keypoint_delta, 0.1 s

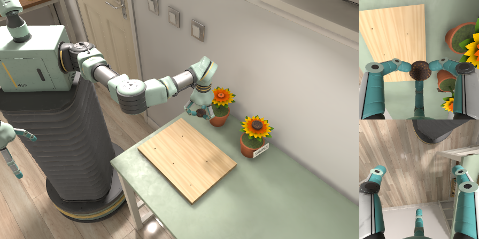R -542 764 517, 0 100 0, 100 0 3, 142, tips 0 -82 147, 71 41 147, -71 41 147. L 86 870 796, -1 100 0, 38 0 92, 38, tips 0 30 133, 22 -13 131, -22 -12 132. Base. Camera 1066, 0 75 66, 100 0 0

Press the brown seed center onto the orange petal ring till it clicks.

R500500500 L547482531495500486507500514t500486493i482511488m519509488 B500500500
